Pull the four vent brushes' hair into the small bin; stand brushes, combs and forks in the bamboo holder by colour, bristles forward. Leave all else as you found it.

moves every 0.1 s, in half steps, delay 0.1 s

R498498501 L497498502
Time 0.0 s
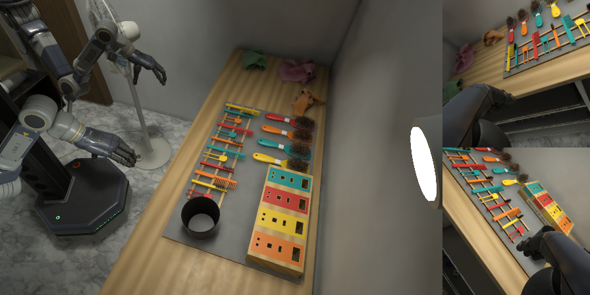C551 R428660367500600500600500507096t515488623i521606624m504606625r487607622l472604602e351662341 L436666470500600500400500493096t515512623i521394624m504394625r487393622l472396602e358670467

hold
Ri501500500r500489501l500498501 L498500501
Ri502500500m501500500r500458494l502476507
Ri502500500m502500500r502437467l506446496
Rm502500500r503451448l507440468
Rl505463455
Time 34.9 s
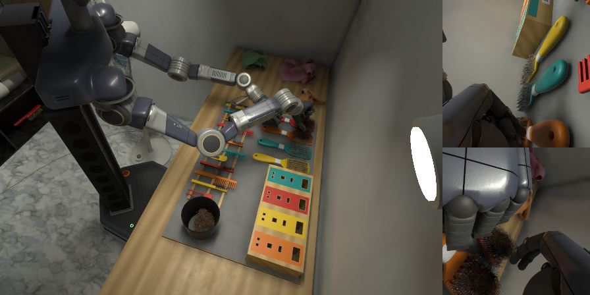C551 R600688438555582482531500595047t515516624i524577625m506578625r490540566l478539560e500660385 L574699445565575488478534591000t521456580i518452625m506456574r490460566l478462560e463668499

hold
hold
hold
R499512498t500505500i500495500m500495500 L498504501499500498500
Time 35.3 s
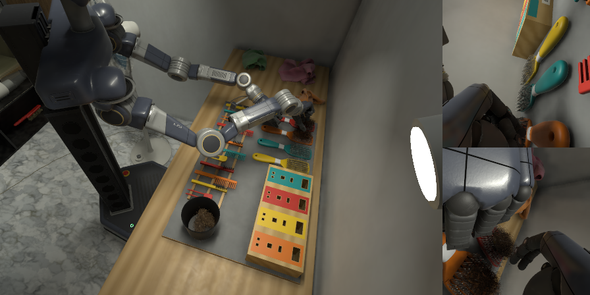C551 R600688437555582482531500595047t515516624i524577625m506578625r490540566l478539560e500660385 L574699445566575488478534591000t521456580i518452625m506456574r490460566l478462560e463668499

R501524494500502500500 L497510499
R501528494500504500500i500495500m500495500 L497512499
R502528496500504500500t500504500i500496500m500495500 L497510499500502500500
R501530497i500496500m500495500 L497510499
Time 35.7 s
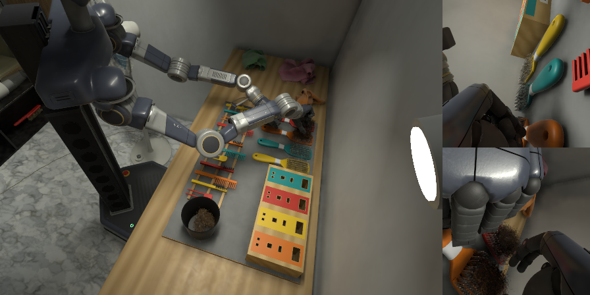C551 R601693436554582481532500595036t515521624i524572625m506572625r490540566l478539560e499662386 L574701444566574488478534591000t521456580i518452625m506456574r490460566l478462560e463669498

R500526496500502500500t500503500i500496500m500495500 L498510501501502497500
R498514497t500504500i500496500m500495500 L497506502
Ri500496500m500495500 L496504500500500500500i499500500
Rt500504500i500496500m500495500
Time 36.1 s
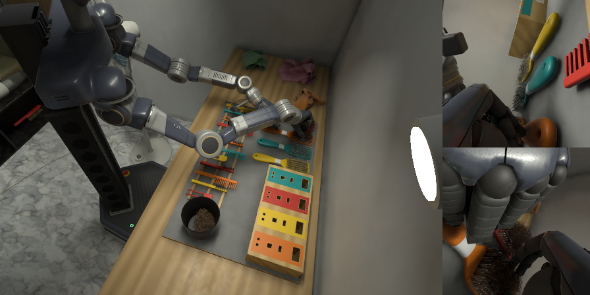C551 R602698435554582481534500594027t515525624i524567625m506566625r490540566l478539560e499663386 L574702444567573487480535592000t521456580i517452625m506456574r490460566l478462560e463669497

R498500501t500504500i500495500m500495500
Rt500504500i500495500m500495500
Rt499504500i500495500m500494500
Rt499505500i500495500m500494500
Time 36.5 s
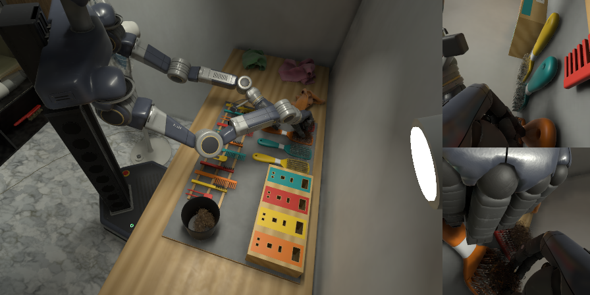C551 R602698435554582481534500594017t515529624i524561625m506560626r490540566l478539560e499663387 L574703444567573487480535591000t521456580i517452625m506456574r490460566l478462560e463669497

Rt500505500i500495500m500494500
Rt500505500i500494500m500494499
Rt500506500i500494500m500494499
Rt500506499i499493499m500494499
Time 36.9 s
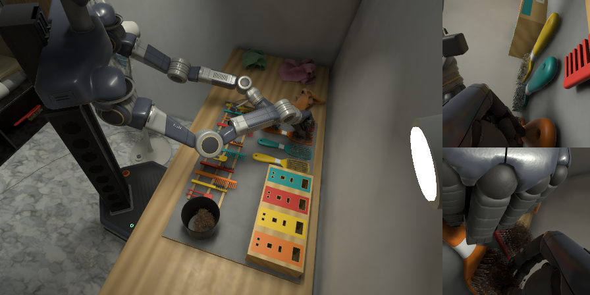C551 R602698435554582481534500594007t515533625i524556626m506553626r490540566l478539560e499663387 L574703444567573487480535591000t521456580i517452625m506456574r490460566l478462560e463669497

Rt500507499i499493499m500494499
Rt500508499i499493498m500495499
Rt501509497i499495498m499495497
Rt502524492i497489496m498488494r500500497l501500498
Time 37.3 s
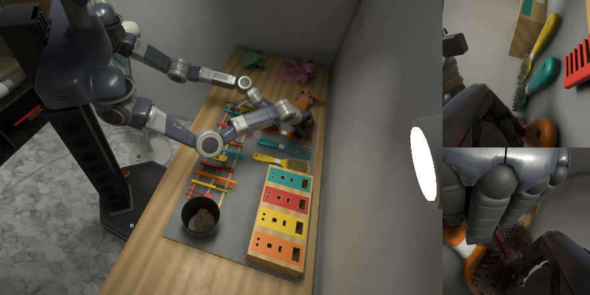C551 R602698435554582481534500594002t515534626i524551626m507550627r490540566l478539560e499663387 L574703444567573487480535591000t521456580i517452625m506456574r490460566l478462560e463669497

Rt504536484i495484493m497482490
R497496499t504538481i494481491m498481488r500500497l501500497
R497490499r500500497e503492498
R498480501i496481491r500500497l500500498e505486497
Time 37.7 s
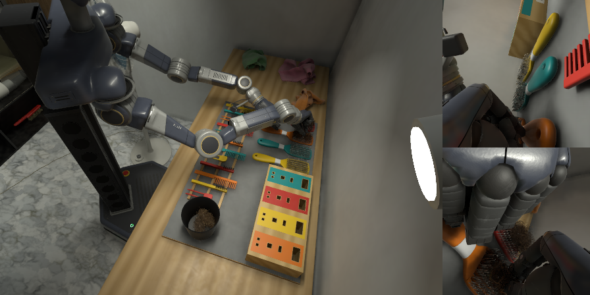C551 R602698435554582481534500594000t516538625i523551626m506549626r490540563l479539557e499663386 L574703444567574487480535591000t521456580i517452625m506456574r490460566l478462560e463669497

R498472501r500500497l500500498
R497466502m497482488r500500497l500501498
R497464502l500501498
R497464502r500501497l500501498
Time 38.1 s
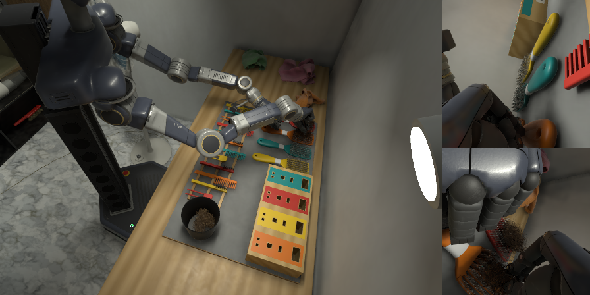C551 R602692435554582481534500594000t516538625i524551626m507549626r491540559l479540554e500660385 L574702444567573487480535591000t521456580i517451625m506456574r490460566l478462560e463669497

R497466502l500501498
R497468499l500501498 Li500502499
R497470499r499501499
R498482501l500501499
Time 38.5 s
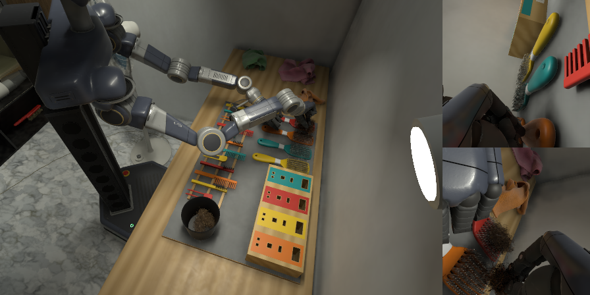C551 R602685435554582481534500594000t516538625i524551626m507549626r491541557l478541552e501657385 L574703444567573487480535591000t521456580i517451625m506456574r490460566l478462560e463668497

Rr499501499 Li500501500
Rr500502499 Li500499500
R496498500 Li500501500
Li500503499
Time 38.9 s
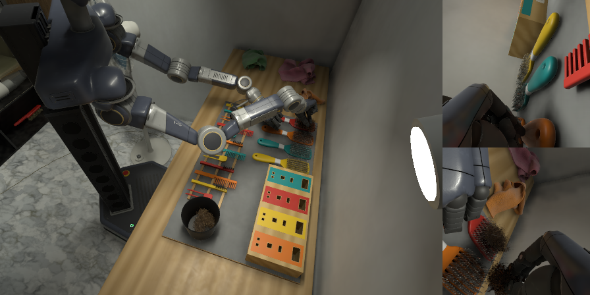C551 R602684435554582481534500594000t516538625i524551626m507549626r490543556l478542551e501657385 L574703444567574487480535591000t521456580i517451625m506456574r490460566l478462560e463669497

hold
hold
Li500503499
hold
hold
R497498502
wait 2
R472458482501508502500 L495488503
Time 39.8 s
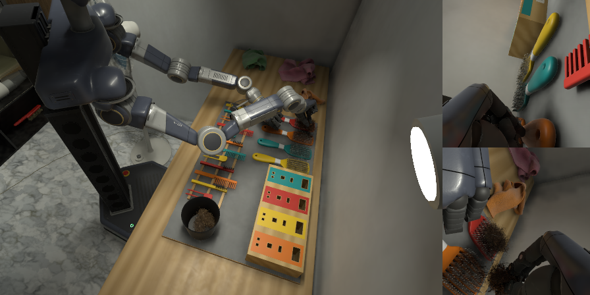C551 R602684435554582481534500594000t516538625i524551626m507549626r490543556l478542551e501657385 L574703444567573487480535591000t521456580i517452625m506456574r490460566l478462560e463668497

R448420460505514504500 L495474503
R429428441506516506500e481508434 L494464502
R418456427507518507500 L496464505i500499500
R413478420508520509500 L500468514500498500500e506486517
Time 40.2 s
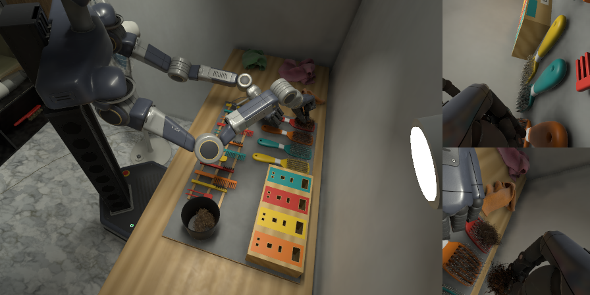C551 R590671425549584479543498590000t517538625i524551626m507549626r490543556l478542551e496660371 L574697444566574487479535592000t521456580i517454624m506456574r490460566l478462560e464668499

R414492417506520510500 L502474522501496497500
R412496418505520508500 L505486535501494497500
R412496418507520507500 L506494539501494497500
R411496417508520509500e444532453 L505498542501492497500
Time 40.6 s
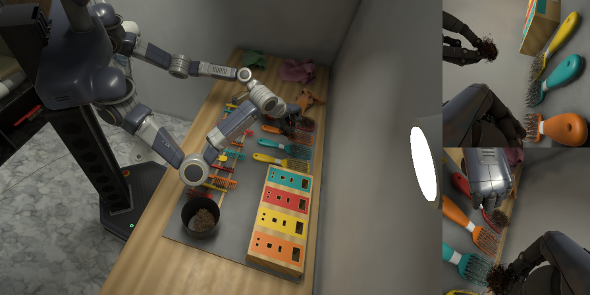C551 R571669407541588477556495583000t517538625i524551626m507549626r490543556l478542551e485670358 L576693450568573490477534591000t521456580i518455624m506456574r490460566l478462560e464667503

R410496415506520510500 L504500540502492496500
R411496417506520510500 L504500540502494496500
R411496417506520510500 L507500541501494497500
R411498417506520510500 L506504539501494497500
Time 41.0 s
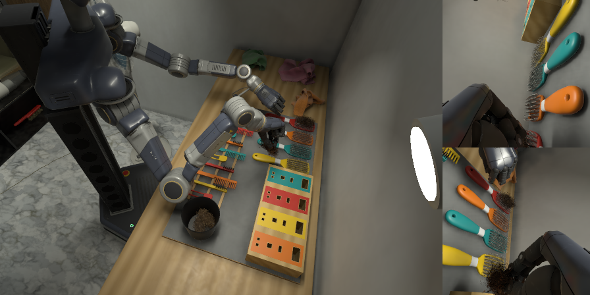C551 R551669388532592477568495573000t517538625i524551626m507549626r490543556l478542551e471677350 L578693459570571494473534590000t521456580i518455624m506456574r490460566l478462560e462668506

R413496416506520510500e441520474 L504510533501494497500
R413496416507518507500e439516475 L500520519501496497500
R411496417507518507500 L500524507
R411496417506520510500e439510479 L498516501
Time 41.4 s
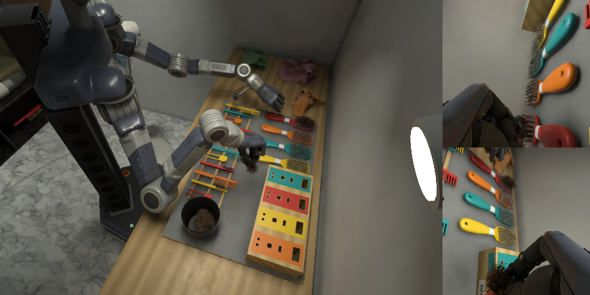C551 R532668369524594478578495562000t517538625i524551626m507549626r490543556l478542551e457682345 L579697465571570497470534589000t521456580i518455624m506456574r490460566l478462560e462670506

R411496417506520510500e430498471
R411496417508520509500e430500476
R411498417508520509500t503535482e442504487
R414498417505518508500
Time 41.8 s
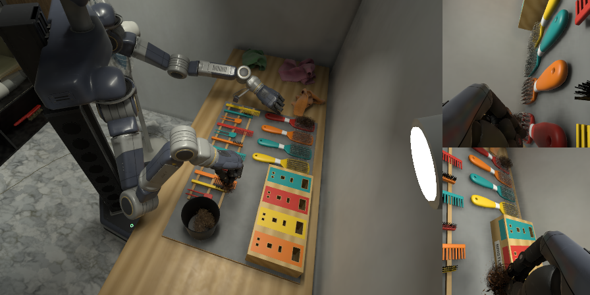C551 R513668351514597480587497549000t517539625i524551626m507549626r490543556l478542551e442683341 L579698465571570497470534589000t521456580i518455624m506456574r490460566l478462560e462670506

R419504421505518508500 L497498502
R435528439504514507500e464522521
R455552460503510505500
R478566481
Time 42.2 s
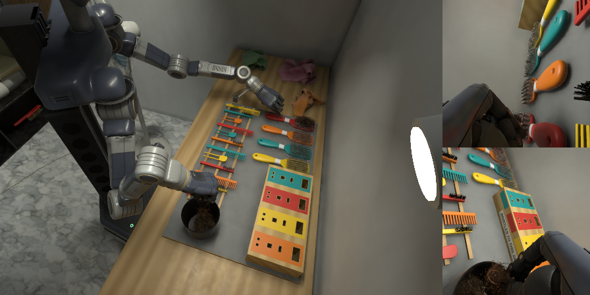C551 R497673335508598483592499539000t517539625i524551626m507548626r490543556l478542551e433688346 L579698465571570497470534589000t521456580i518455624m506456574r490460566l478462560e461670506

R493566497e498544560
R498542501e509530544
hold
hold
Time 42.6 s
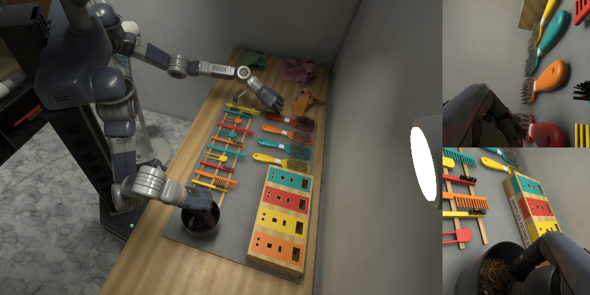C551 R495684334506598484593500537000t517539625i524551626m507548626r490543556l478542551e433694354 L579699465571570497470534589000t521456580i518455624m506456574r490460566l478462560e461670506

hold
R497482502i494482491m497483489
R499466503t501522490i497491496m499493494r500499502l500499501
R506446510499498498500t498498498i500511500m500514499r500499504l501499503
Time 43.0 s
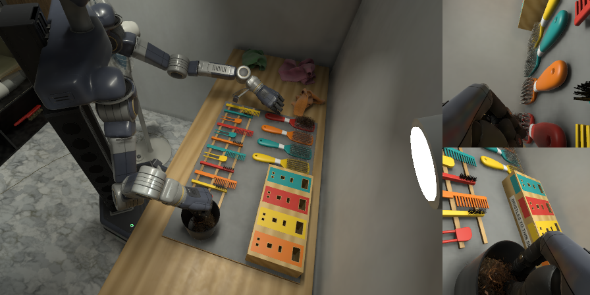C551 R495681334506598483593500537000t518539625i525551626m507548626r490543556l478542551e434692351 L579698465571570497470534589000t521456580i518455624m506456574r490460566l478462560e461670506

R517434523498494497500t497479500i500520500m500528501r500497507l501497506e524462452
R539452551496488493500t497476501i500521500m499523500r500498507l501498507e528474470
R564480578491482489500t499479500i499519498m499518499r500499505e537494498
R577494591489478486500t500492500i499509499m499506499l500500502e541504512
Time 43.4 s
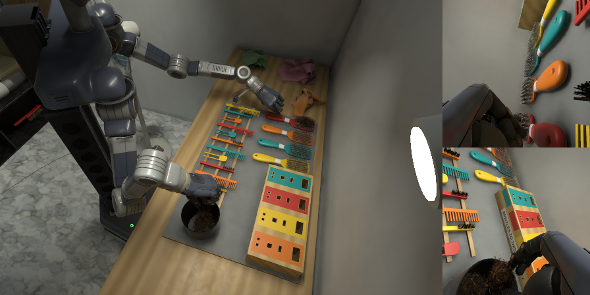C551 R503671341511598481590498544039t515520625i525572626m507574626r490540564l479539558e440687345 L579698465571570497470534589000t521456580i518455624m506456574r490460566l478462560e461670506

R577500595489476486500t500499500r500500502l500500501
R576502594490478485500m500499500
R577504591490478485500i500499500
R578504593489476486500
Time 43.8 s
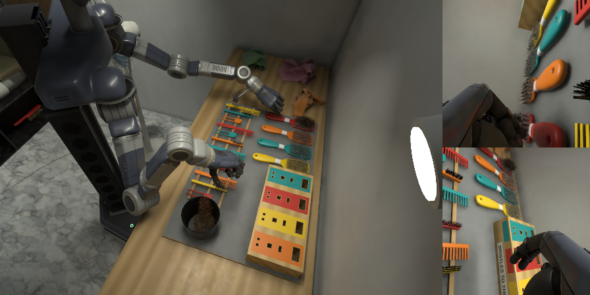C551 R521671362525594476581494559047t515516624i524578625m506578625r490540566l479539559e450688349 L579698465571570497470534589000t521456580i518455624m506456574r490460566l478462560e461670506

R578504593489476486500
R578502593490476485500e548488512
R578502593490478485500e551484513
R578504593490478485500e554484518
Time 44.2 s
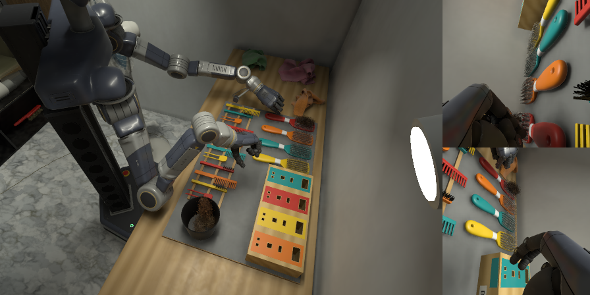C551 R540672383538589474568492573047t515516625i524577625m506578625r490540566l479539559e462685352 L579698465571570497470534589000t521456580i518455624m506456574r490460566l478462560e461670506

R580504591490476485500
R579504590489476486500
R579502590488476484500
R579502590489478483500
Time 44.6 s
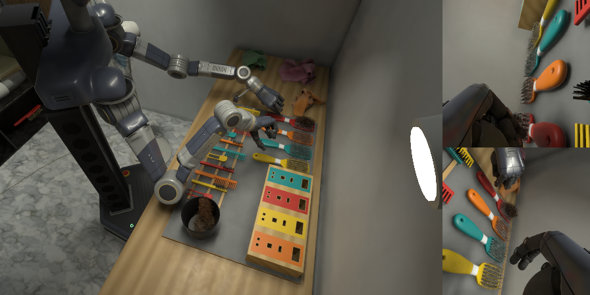C551 R558673403552582475553493585047t515516625i524577625m506578625r490540566l479539559e475680358 L579698465571570497470534589000t521456580i518455624m506456574r490460566l478462560e461670506

R579504590490478485500
R580504589490476485500
R580504589490476485500e555460541
R580504589490478485500e555456548
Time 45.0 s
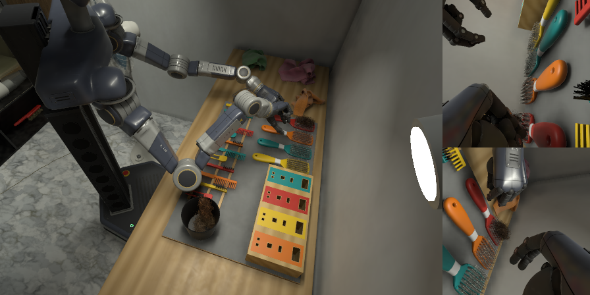C551 R576674424564574479536495593047t515516625i524577625m506578625r490540566l479539559e488672367 L579698465571570497470534589000t521456580i518455624m506456574r490460566l478462560e461670506

R579504587490478485500e551456558
R574512583491480487500e544460562
R567522576492484488500
R554536563
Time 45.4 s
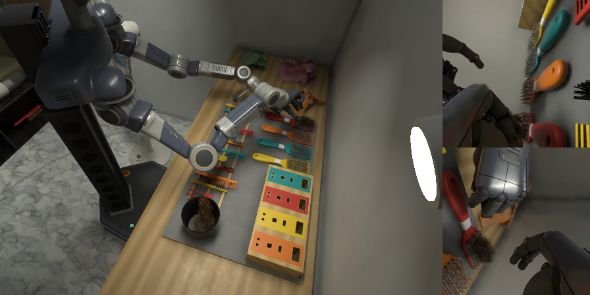C551 R594676444573566485521499598047t515516625i524577625m506578625r490540566l479539559e498663380 L579699465571570497470534589000t521456580i518455624m506456574r490460566l478462560e461670506

R543544553498496497500
R538548545
R532544539
R518530521
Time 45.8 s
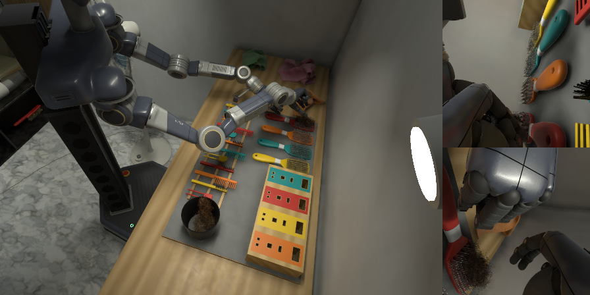C551 R604685456575565486518500598047t515516625i524577625m506578625r490540566l479539559e501660394 L579698465571570497470534589000t521456580i518455624m506456574r490460566l478462560e461670506

hold
R498498497
hold
hold
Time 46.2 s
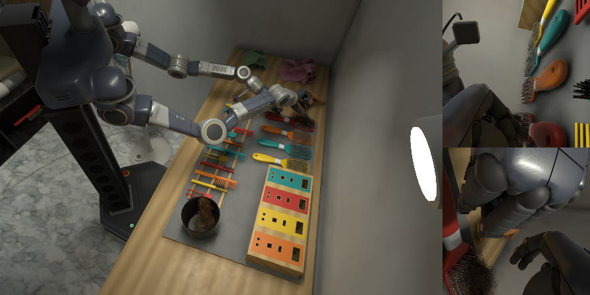C551 R606688458575564486518500598047t515516625i524577625m506578625r490540566l479539559e501659395 L579698465571570497470534589000t521456580i518455624m506456574r490460566l478462560e461670506

hold
R497500499
hold
R497498499
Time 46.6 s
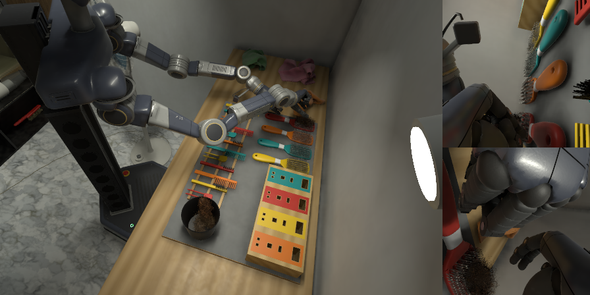C551 R606688458575564486518500598047t515516625i524577625m506578625r490540566l479539559e501659395 L579698465571570497470534589000t521456580i518455624m506456574r490460566l478462560e461670506

hold
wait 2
R499510498t500505500i500496500m500496500 L497504499
R501522497 L497510499
R501528497500502500500t500505500i500496500m500496500 L498512501
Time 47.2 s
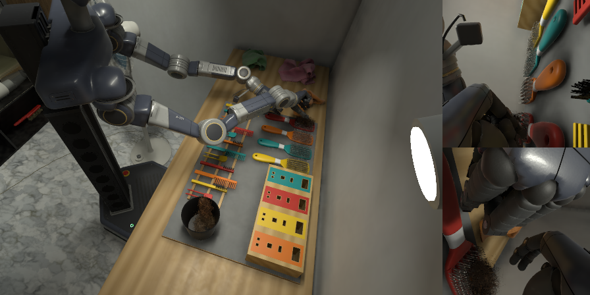C551 R607691457575564486518500598040t515519625i524574625m506574625r490540566l479539559e501660396 L579700465571570497470534589000t521456580i518455624m506456574r490460566l478462560e461670506

R502528499t500504500i500496500m500496500 L498512501
R500528500t500504500i500496501m500496501 L499510498
R499526498t500504500i500496501m500496501 L497510499
Rt500505500i500495500m500495500
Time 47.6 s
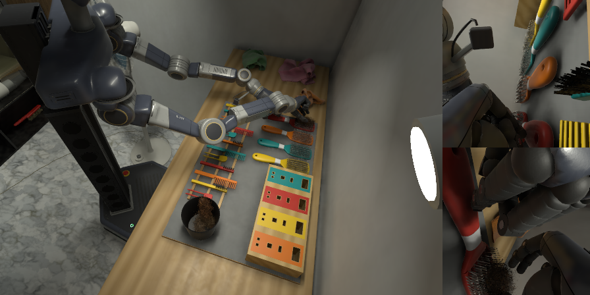C551 R608697457575564485519500598031t515524625i524570626m506570626r490540566l479539559e500661398 L580702465571570497471534589000t521456580i518455624m506456574r490460566l478462560e462670504

R497502499t500505500i500493500m500494500 L496502500
Rt500505500i500493500m500494500
Rt500505500i500494500m500494500 Li499497501
Rt500505500i500493500m500494500
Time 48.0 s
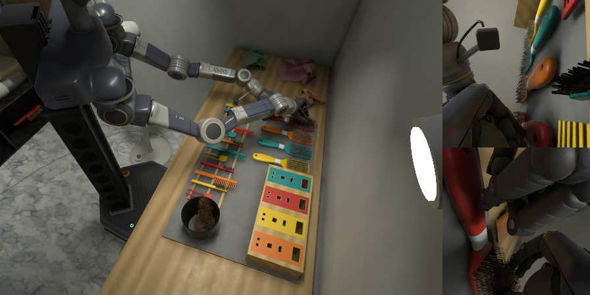C551 R608698457575564485519500598018t515529625i524562626m506562626r490540566l479539559e500661398 L580702465571570497470534589000t521456580i518454624m506456574r490460566l478462560e462670504

R496498500t500506500i500493500m500494500
Rt501506499i500492499m500494499 Li499497501
Rt501506499i499492499m500494499 Li499496501
Rt501506500i499492499m500494500
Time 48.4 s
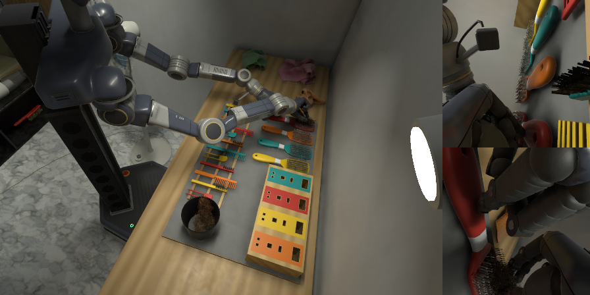C551 R608698457575564485519500598006t515535624i524555626m506555625r490540566l479539559e500661398 L580703465571570497470534589000t521456580i517452624m506456574r490460566l478462560e462670504

Ri499493499m500495500
Rt500506500i499493498m500494500 Li499496501
Rt501509499m500494499
Rt502518494i497491496m499493496r500500499l500500499
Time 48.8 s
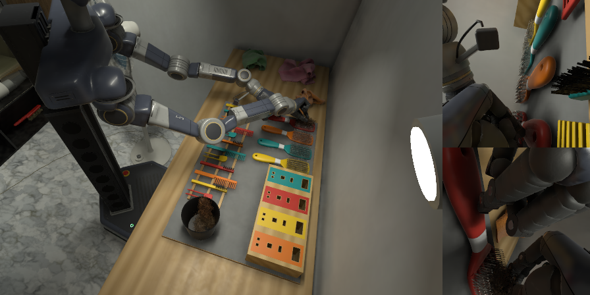C551 R608698457575564485519500598001t514535626i525551626m507551627r490540566l479539559e500661398 L580703465571570497470534589000t521456580i517452624m506456574r490460566l478462560e462670504

Rt504531487i495485494m498487492r500500497l500500497 Li499496501
Rt506540479i493480490m498482488l501500497
Rr500500497
R497494499m497482489r500500497l501501498 Li499496501
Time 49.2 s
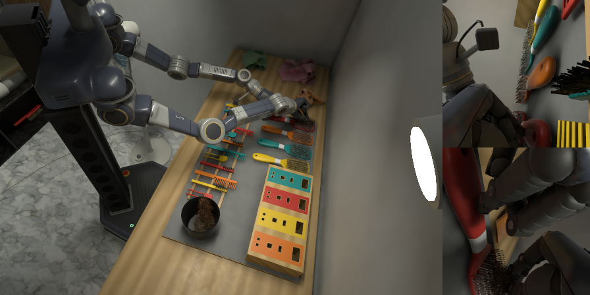C551 R608698457575564485519500598000t514538625i524548625m506551626r490540563l479539557e500661398 L580703465571570497470534589000t521456580i517452625m506456574r490460566l478462560e462670504

R497490499r500500497l501501498
R496480500i493483491r500500497l500500498 Li499496501
R496472500r500500497l500500498 Li499496501
R497466499l500500498
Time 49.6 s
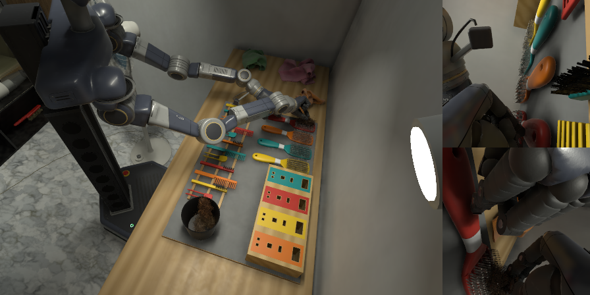C551 R608695457575564485519500598000t514539625i525548625m506551626r490540560l479540554e500660397 L580702465571570497470534589000t521456580i517451625m506456574r490460566l478462560e462670504

R497464499r500501498l500501498
R496464500r500501498
R497466502l500501499
R496468500r499501499l500501499
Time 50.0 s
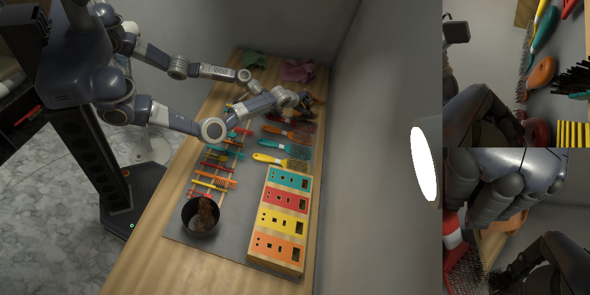C551 R608687457575564485519500598000t514539625i525548625m506551626r490541557l479541552e501658396 L580703465571570497470534589000t521456580i517450625m506456574r490460566l478462560e462670504

R496470500
R497482499r500501499 Li500498500
Rr500502499
hold
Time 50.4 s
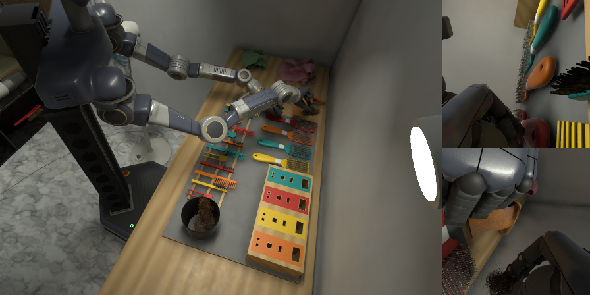C551 R608683457575564485519500598000t514539625i525548625m506551626r490542556l478541551e502657396 L580703465571570497470534589000t521456580i517451625m506456574r490460566l478462560e462670504

hold
R475470487e499502469 L492474510
R452440474 L487448525
R442430468 L478438552502500503500i499498501
R434434475499496503500 L471442578505498508500i500498501
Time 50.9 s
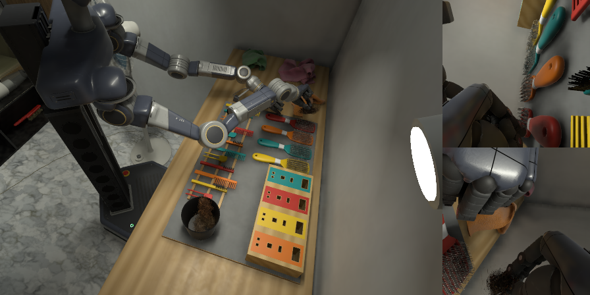C551 R602675453575564486519500598000t514539625i525548625m506551626r490543556l478541551e501659386 L578696469571570497470534589000t521456580i517452624m506456574r490460566l478462560e460670511

R419450500498488511500 L469450596506496510500i500501500e488482567
R404466528498480520500 L470456602508496512500i500502499
R395482548497474525500 L469454603508494516500
R393492559497470528500 L466450600510494520500
